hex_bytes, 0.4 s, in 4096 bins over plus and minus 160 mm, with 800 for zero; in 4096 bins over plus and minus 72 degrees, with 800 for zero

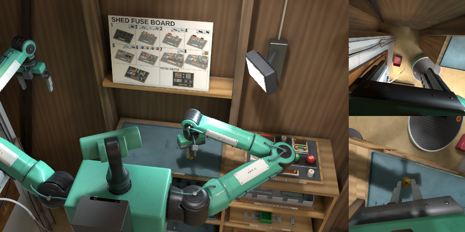R 49 1289 1098, -1 100 1, -96 0 -29, 22. L -607 1046 1276, 0 100 0, 99 0 -15, 110. Base. Camera 1387, -1 69 72, 100 2 0

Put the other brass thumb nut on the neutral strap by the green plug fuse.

A732F97FF7FB8025CDFF67FE8047FE800800800000800800800
